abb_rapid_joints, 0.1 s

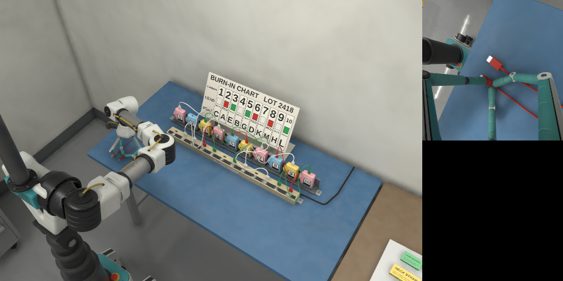R joints 80 3 -94 82 96 -86 80, 467 141 762, -34 1 -94, 94 -2 -34, 12, tips 0 -21 167, 7 3 167, -8 3 167. Torso joints 317. Base. Camera -272 -955 2300, 52 40 -75, 57 -82 -4
MoveAbsJ [79.6,3.1,-94.4,82.3,96.4,-86.0,80.1], vmax, fine, tool0;
g_MoveTo 11.8;
Set_thumb [0.0,-20.9,167.3];
Set_index [7.4,2.9,166.8];
Set_middle [-7.6,2.8,166.7];
Set_torso [316.8];
Set_base [0.0,0.0,0.0];

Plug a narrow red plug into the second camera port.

MoveAbsJ [79.9,3.2,-94.1,82.2,96.7,-86.4,80.1], vmax, fine, tool0;
g_MoveTo 10.0;
Set_thumb [0.0,-15.9,167.3];
Set_index [7.5,4.5,167.3];
Set_middle [-7.5,4.4,167.2];
